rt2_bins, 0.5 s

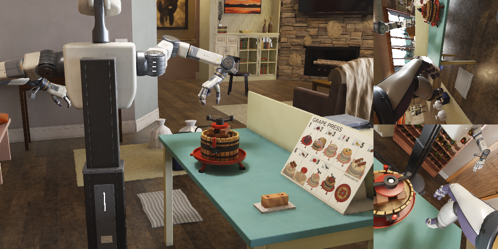R 323 -532 307, 0 0 -100, -30 95 0, 66, tips 16 7 125, 23 87 125, 6 87 125, -9 40 66, -21 39 59. L 474 243 280, 60 -18 -78, 26 96 -2, 32, tips 15 -23 125, 23 -70 125, 7 -71 126, -10 -40 66, -22 -39 60. Base. Camera -1690 -136 714, 96 -13 -25, -13 -99 0

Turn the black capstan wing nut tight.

0 132 129 126 128 129 128 81 128 128 128 128 128 128 128 128 128 128 128 128 128 128 128 128 128 128 128 128 128 170 128 128 128 128 128 128 128 128 128 128 128 128 128 128 128 128 128 128
